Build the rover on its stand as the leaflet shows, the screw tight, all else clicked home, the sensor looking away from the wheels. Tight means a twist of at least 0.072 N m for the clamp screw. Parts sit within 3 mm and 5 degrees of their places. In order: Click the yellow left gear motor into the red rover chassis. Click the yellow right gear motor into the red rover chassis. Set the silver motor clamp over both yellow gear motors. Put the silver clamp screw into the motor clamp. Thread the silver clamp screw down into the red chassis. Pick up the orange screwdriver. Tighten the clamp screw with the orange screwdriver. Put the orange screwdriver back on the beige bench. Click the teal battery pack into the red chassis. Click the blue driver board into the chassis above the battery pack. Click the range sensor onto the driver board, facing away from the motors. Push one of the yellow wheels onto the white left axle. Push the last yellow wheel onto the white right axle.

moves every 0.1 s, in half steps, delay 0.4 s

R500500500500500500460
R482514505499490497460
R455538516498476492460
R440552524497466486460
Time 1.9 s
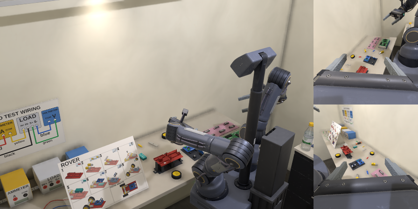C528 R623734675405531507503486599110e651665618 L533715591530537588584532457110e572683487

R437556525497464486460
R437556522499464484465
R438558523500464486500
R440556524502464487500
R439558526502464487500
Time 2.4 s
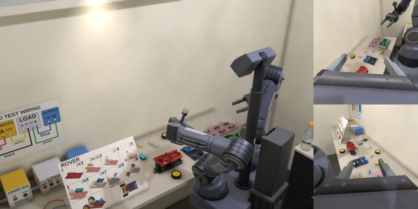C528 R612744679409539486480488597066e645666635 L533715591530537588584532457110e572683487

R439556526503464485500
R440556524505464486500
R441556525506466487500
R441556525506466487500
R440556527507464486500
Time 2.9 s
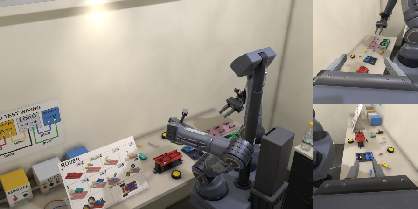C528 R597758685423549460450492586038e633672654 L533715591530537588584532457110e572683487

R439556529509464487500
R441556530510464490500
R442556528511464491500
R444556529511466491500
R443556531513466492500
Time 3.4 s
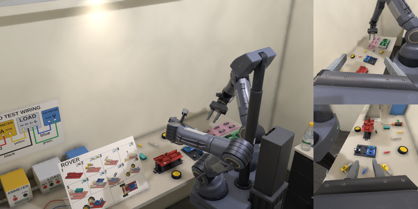C528 R581773693447560440423496564038e616684669 L533715591530537588584532457110e572683487

R443558531513464492500
R440558532513464492500
R458540522511474495500
R482518509
L502498497
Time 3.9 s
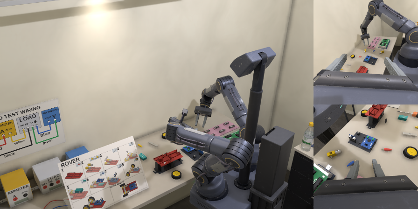C528 R563791702477571433405499531038e594705679 L533715591530537588584532457110e572683487

hold
hold
hold
hold
R503496499
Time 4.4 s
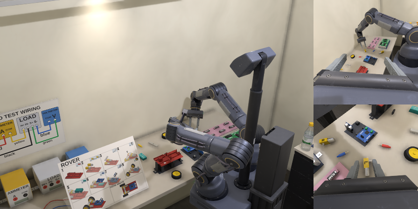C528 R557796705487574434402500520038e589713680 L533715591530537588584532457110e572683487

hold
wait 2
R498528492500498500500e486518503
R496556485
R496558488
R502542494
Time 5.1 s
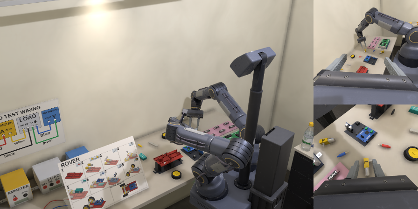C528 R558796705486574435402500520038e589713680 L533715591530537588584532457110e572683487

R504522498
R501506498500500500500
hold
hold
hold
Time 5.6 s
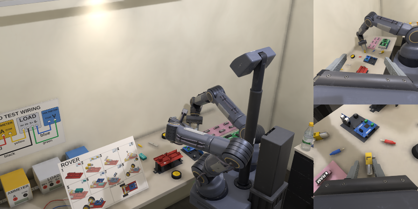C528 R557808703487574434402500519038e586719682 L533715591530537588584532457110e572683487

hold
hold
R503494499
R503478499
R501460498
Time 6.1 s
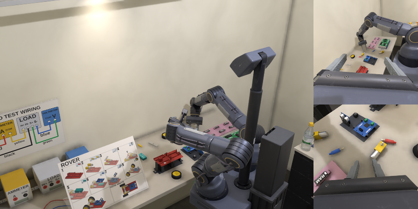C528 R557808703487574434402500519038e586719682 L533715591530537588584532457110e572683487

R496452495500506500500
R491456492500514500500
R486474488500524500500
R482490488500532500500
R480498486500536500500
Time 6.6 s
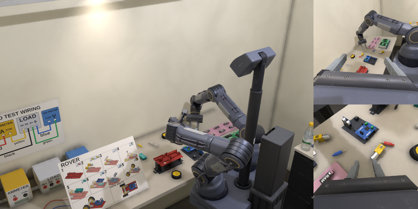C528 R557801703486574434402500521038e587714680 L533715591530537588584532457110e572683487

R480500486500536500500
R480500486500536500500
R481500485500536500500e504472483
R482500488500536500500e504470481
R482500488500536500500e505472482
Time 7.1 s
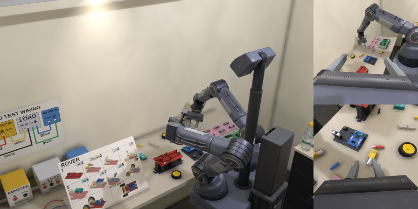C528 R552798700470574440411500545038e590707678 L533715591530537588584532457110e572683487

R482498488502536501500
R483498489502532501500
R491498492500520500500
R498500496
hold
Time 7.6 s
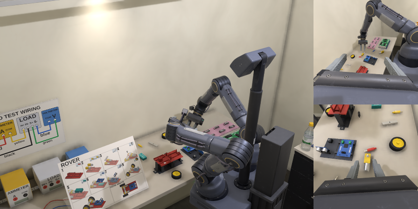C528 R546798697450574455433500574038e592697673 L533715591530537588584532457110e572683487

hold
R493526495
R488552492
R490554493
R497540498
R501520498
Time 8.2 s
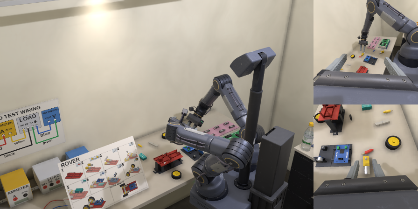C528 R545798696447574460440500580038e593695671 L533715591530537588584532457110e572683487

hold
R501498498
hold
R501498498502500501462
hold
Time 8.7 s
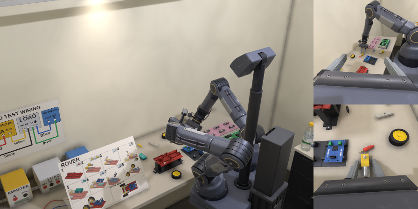C528 R543809695447574459440500580038e590703675 L533715591530537588584532457110e572683487

hold
hold
hold
hold
R501496498
R501484498
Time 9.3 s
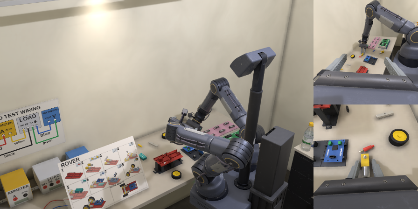C528 R543809695446574460440499580027e590702675 L533715591530537588584532457110e572683487

R501466498
R502438501
R505424503506498499500
R512442511512496496500
R517474514521496495500
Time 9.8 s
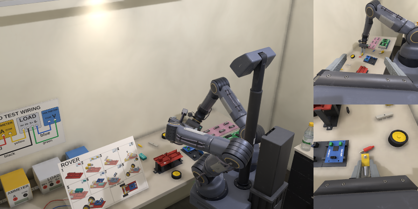C528 R543807695446574460440500580021e590702675 L533715591530537588584532457110e572683487

R521492519526496494500
R525498524529496493500e500476476
R525498524532494493500
R526500525532494493500
R526498525532494493500
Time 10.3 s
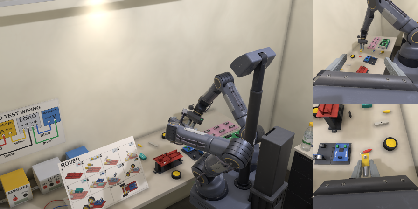C528 R546795698450581470438491578021e594689667 L533715591530537588584532457110e572683487

R525498524532494493500
R525498524532494493500
R525498524529496493500
R523498523528496495500
R521496522528496495500
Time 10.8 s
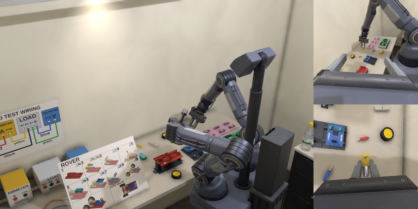C528 R553795705457590492433473569021e595684661 L533715591530537588584532457110e572683487

R522496525529496493500
R525496527532496493500
R529496529536494493500
R530496530536496493500
R530498530536496493500
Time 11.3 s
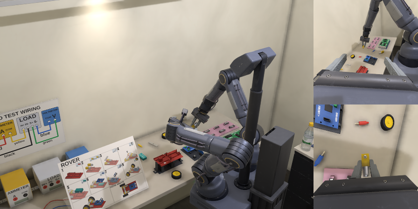C528 R559794712462591515428461557021e599680658 L533715591530537588584532457110e572683487

R527498528533496494500
R526496525529498493500
R523496523529500493500
R523496523532500493500
R522496525533500491500
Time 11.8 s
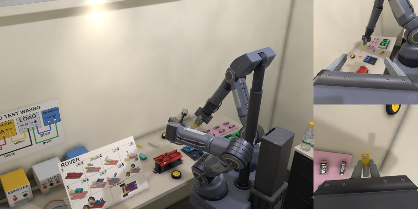C528 R565794719466585539423451541021e608678660 L533715591530537588584532457110e572683487

R518498520531502490500
R514502515530504489500e490522522
R509504508526506484500e472522520
R504508501524510480500
R495512489517512475500
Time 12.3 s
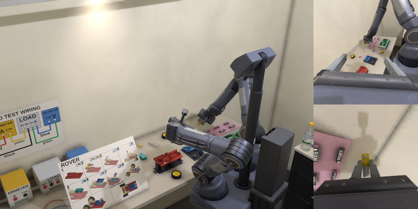C528 R572794727473572564419447525021e622684669 L533715591530537588584532457110e572683487

R488514482511514473500
R481516475504516473500
R476518467499516473500
R469518460495516472500
R463520455492516473500
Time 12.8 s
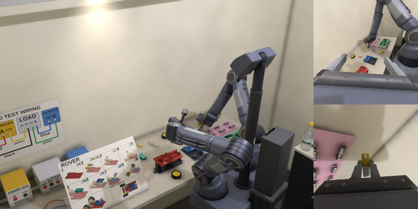C528 R572796727489563577412457522021e613688673 L533715591530537588584532457110e572683487

R456522451488514472500
R456522448486514474500
R457518454487512479500
R458514466490508483500
R459508486492506490500
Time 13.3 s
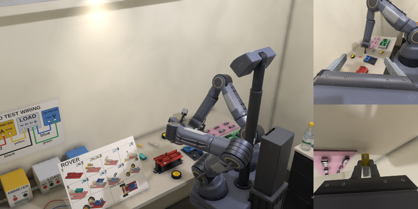C528 R564801717517564575409482536021e592693669 L533715591530537588584532457110e572683487

R464504502
R478500507500500500500
hold
hold
hold
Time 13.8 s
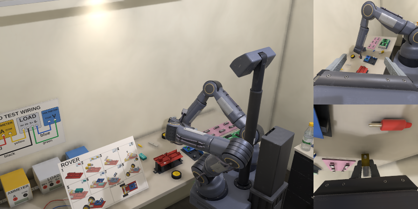C528 R551805709534567566411500545021e577703667 L533715591530537588584532457110e572683487

R503500499
R503502499500500500513
hold
hold
hold
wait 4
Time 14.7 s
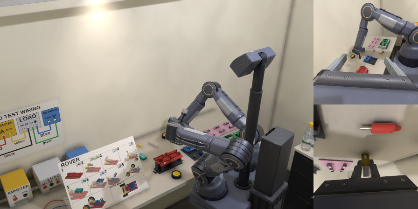C528 R550806709533567567410500544023e577703666 L533715591530537588584532457110e572683487

R501476498
R500454500500500500504
R503444499500492500500
R504448501499482502500
R503458502497474501500
R502472504497468501500
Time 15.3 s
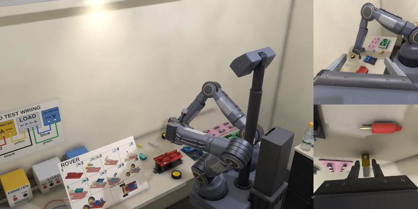C528 R550804709533567567410500544034e577702666 L533715591530537588584532457110e572683487

R502478501497464501500
R503482499497464501500
R504484501494464501500
R504488501494464501500
R503490499497464501500
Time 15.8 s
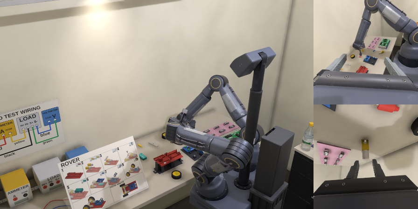C528 R550792710518568571403500524038e589690664 L533715591530537588584532457110e572683487

R504492498497464501500
R504494498496464499500
R504496498496464499500
R504500498497464501500
R504502498498464499500
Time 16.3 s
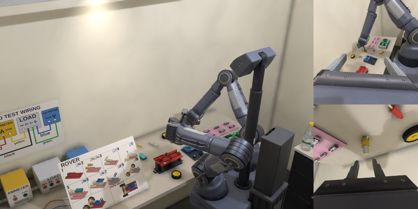C528 R551789710493571570400501490038e601683663 L533715591530537588584532457110e572683487

R504504498497464498500
R503506495497462498500
R503508495497462498500
R505512496496464499500
R505514496497464498500
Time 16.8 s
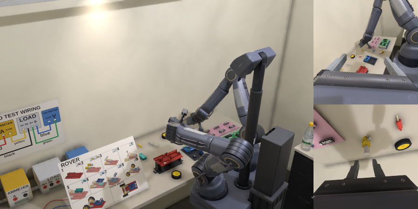C528 R551789710474573563408501461038e609681664 L533715591530537588584532457110e572683487

R506516495498464499500
R506518495498464499500
R508520496497466498500
R504512498498478499500
hold
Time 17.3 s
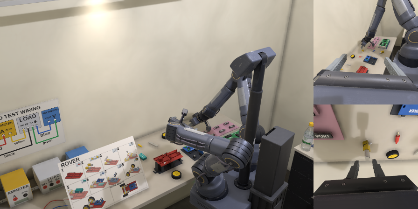C528 R552792709454576547429501429038e621683669 L533715591530537588584532457110e572683487

R499498497
hold
R500502500500498500500
R493526503500490500500
R487550505500482500500
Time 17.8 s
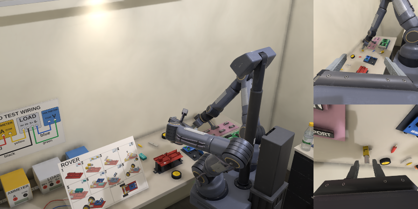C528 R553796708447577536444500417038e627686672 L533715591530537588584532457110e572683487

R489552502500486500500
R496536499500494500500
R499518497
R501504498
hold
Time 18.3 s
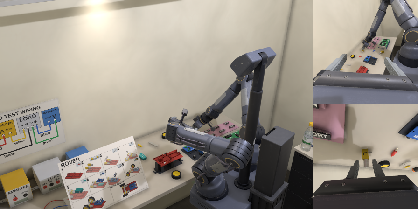C528 R551803709444577531452500413038e628695680 L533715591530537588584532457110e572683487

hold
R501498498500500500462
hold
hold
hold
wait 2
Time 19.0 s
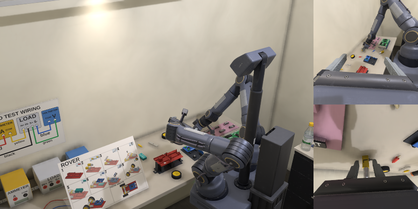C528 R551806709444577530453500412038e628697681 L533715591530537588584532457110e572683487

R500496500
R500480500
R499464497499502502500
R491456484491506503500
R481460470482512505500
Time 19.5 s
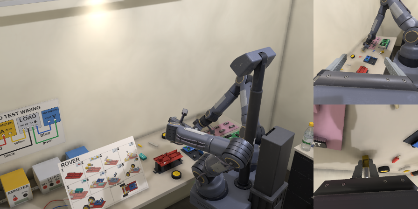C528 R551806709444577530453500412017e628697681 L533715591530537588584532457110e572683487

R475468461476518508500
R471474454470520511500
R471476454469522510500
R471478454469522510500
R469478453470522509500
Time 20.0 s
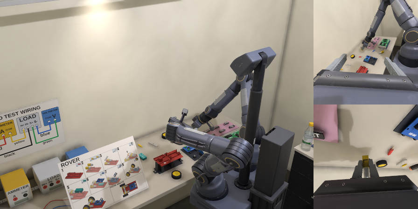C528 R549798705443578527447491415017e626688674 L533715591530537588584532457110e572683487

R471480454468520507500
R471480454468520507500
R470482455468522507500
R471484454469522506500
R471484454468522505500
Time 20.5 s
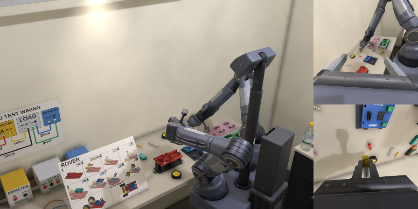C528 R541792693441579516434464434017e621683669 L533715591530537588584532457110e572683487

R469484453468522505500e468484473
R469484453468522505500e468486473
R469484453467522502500e471488478
R471486454467520502500e475492483
R471488454467520502500e474494482
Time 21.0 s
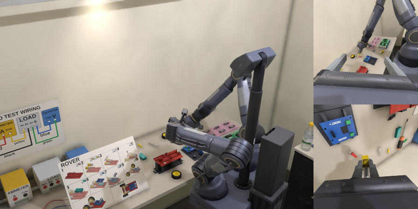C528 R532788680439579505425445463017e614679664 L533715591530537588584532457110e572683487

R471490454468522500500e475496483
R471490454467522499500
R471492454467520499500
R471492454468520497500
R471492454468520497500
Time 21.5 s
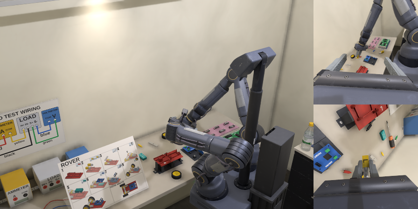C528 R524784668437578493422437497017e607677658 L533715591530537588584532457110e572683487

R473492455468520497500
R471494454466520496500
R471494454466520496500
R472496452467520495500
R471496454467520495500
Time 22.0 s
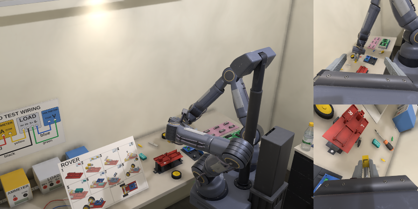C528 R516782656437575482424443531017e600677655 L533715591530537588584532457110e572683487

R471498454467518492500
R471500454467518492500
R473500455467518492500
R473500455467518492500
R473502455468518490500
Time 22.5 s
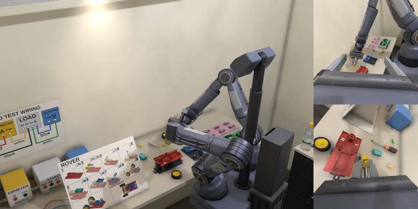C528 R508782643436571471430461560017e593679652 L533715591530537588584532457110e572683487

R478504461472516491500
R480510465476514493500
R487524477483510496500
R492534487489506498500
R497524493494502498500
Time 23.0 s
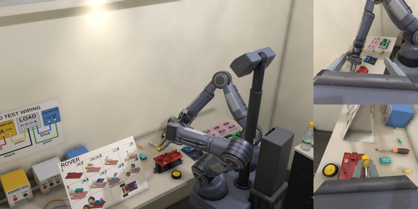C528 R501782632437567462438485577017e587682651 L533715591530537588584532457110e572683487

hold
hold
hold
R506502499517500500500e500488483
R507506497530500501500
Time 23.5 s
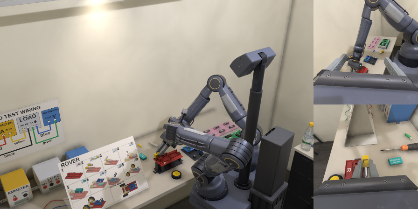C528 R497788627437564457444500583017e581688654 L533715591530537588584532457110e572683487

R505508496523498501500
R504508498
R504504498
R505500496498502499500
R501498498490502493500
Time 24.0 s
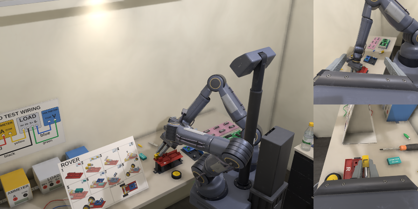C528 R497789626436568465444491582017e581686652 L533715591530537588584532457110e572683487

R500500500482502488500
R501504503483500493500
R502504504489500502500
R500502500494500505500
R497502498498500503500
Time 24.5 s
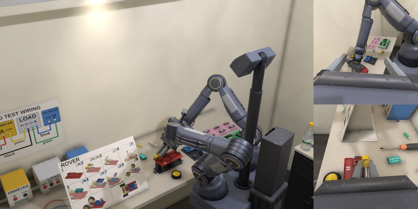C528 R498790626439570463444494583017e579686650 L533715591530537588584532457110e572683487

R498504496498500506500
R501504498497500505500
R503504499498500503500
R504506501
hold
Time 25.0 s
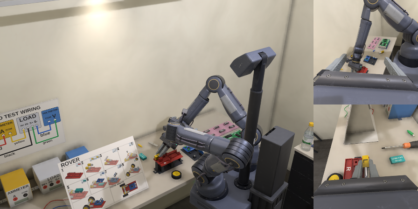C528 R497791626438567458444500583017e579688653 L533715591530537588584532457110e572683487

hold
R501510498502500497500
R499516497
R498520496503500495500
R498524496
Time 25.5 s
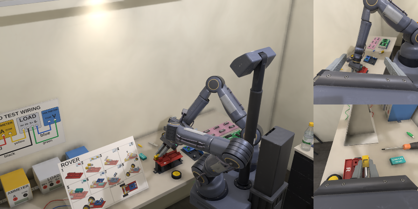C528 R497791626436564457444500583017e580690656 L533715591530537588584532457110e572683487

R498524496
R498524496503500495500
hold
hold
R501512498502500497500
